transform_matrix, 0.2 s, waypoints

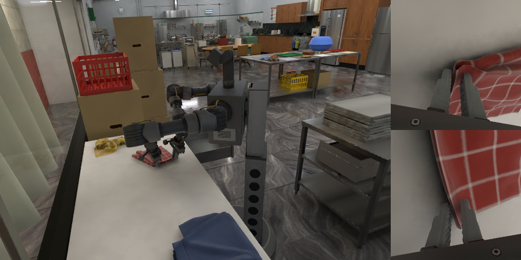R 390 51 825, 32 -14 -94, 72 -61 34, 14. L 478 151 825, 14 -35 -93, 71 -61 34, 14. Base. Camera -148 1330 1604, 27 -88 -40, -96 -27 -5
right matrix: 0.619 0.716 0.323 0.390 0.779 -0.611 -0.140 0.051 0.097 0.338 -0.936 0.825; gripper: 0.014
left matrix: 0.687 0.713 0.139 0.478 0.707 -0.612 -0.353 0.151 -0.166 0.341 -0.925 0.825; gripper: 0.014
base: 0.000 0.000 0.000

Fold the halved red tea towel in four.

right matrix: 0.619 0.716 0.322 0.390 0.779 -0.611 -0.140 0.051 0.097 0.338 -0.936 0.825; gripper: 0.026
left matrix: 0.687 0.714 0.139 0.477 0.707 -0.612 -0.353 0.150 -0.167 0.340 -0.925 0.825; gripper: 0.026
